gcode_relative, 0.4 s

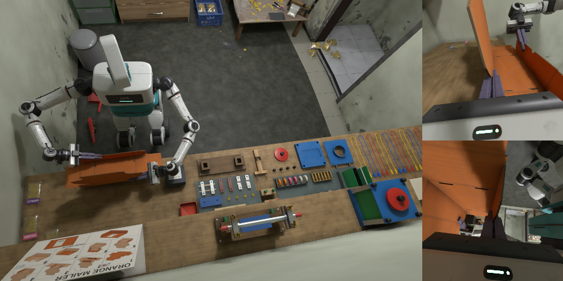R 436 -179 817, -7 83 -55, -100 -7 1, 3. L 584 11 824, 5 -94 -34, -99 -7 7, 3. Base. Camera 969 289 2326, -37 13 -92, 10 99 10

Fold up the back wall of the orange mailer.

T1 G91 G1 X1.2 Y0.0 Z-0.4 A0.1 B0.0 C-0.1 S42.8
T2 G91 G1 X0.7 Y0.0 Z-0.4 A0.2 B-1.3 C-0.2 S0.0
